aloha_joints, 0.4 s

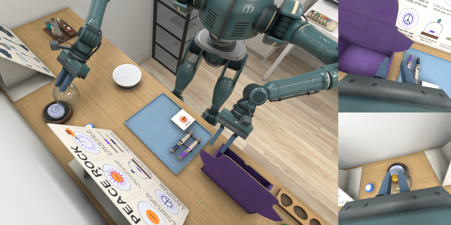R joints 106 56 -116 81 -122 46 61, 665 -435 135, 73 -24 -64, -31 -95 1, 19. L joints 110 42 -118 103 -122 47 68, 603 166 121, 69 -13 -71, -19 -98 -1, 32. Torso joints 352. Base. Camera 925 64 743, -50 -14 -86, -43 90 10
[1.925, 0.725, -2.064, 1.800, -2.122, 0.818, 1.185, 0.29, 1.851, 0.981, -2.021, 1.413, -2.131, 0.801, 1.061, 0.17, 0.352, 0.000, 0.000, 0.000]

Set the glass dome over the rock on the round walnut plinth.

[1.926, 0.725, -2.064, 1.802, -2.122, 0.818, 1.186, 0.29, 1.804, 0.877, -2.007, 1.219, -2.058, 0.762, 0.954, 0.00, 0.352, 0.000, 0.000, 0.000]
